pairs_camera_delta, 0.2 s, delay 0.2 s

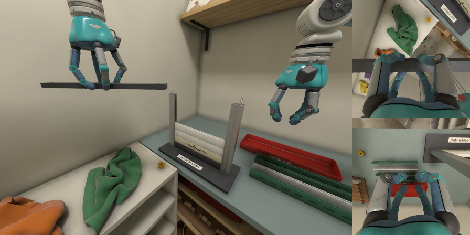R 285 -1 305, 0 93 37, -6 -37 93, 27, tips 0 -20 123, 20 0 123, 0 20 124, -21 0 123. L -177 -81 287, 1 93 36, 79 -23 57, 36, tips 0 25 122, 25 0 122, 0 -25 122, -24 0 122. Base. Head -12 21. Camera 365, 0 -93 -36

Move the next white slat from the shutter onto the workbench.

R: position x=-52 y=-70 z=+2 rotation rx=-0.1 ry=+0.1 rz=+0.0 grip=-1 thumb thumb_x=+0 thumb_y=+0 thumb_z=+0 index index_x=+0 index_y=+0 index_z=+0 middle middle_x=+0 middle_y=+0 middle_z=+0 ring ring_x=+1 ring_y=+0 ring_z=+0 | L: position x=+0 y=+0 z=+0 grip=-15 thumb thumb_x=+0 thumb_y=-20 thumb_z=-10 index index_x=-27 index_y=+6 index_z=-14 middle middle_x=-3 middle_y=+25 middle_z=-13 ring ring_x=+30 ring_y=+6 ring_z=-17
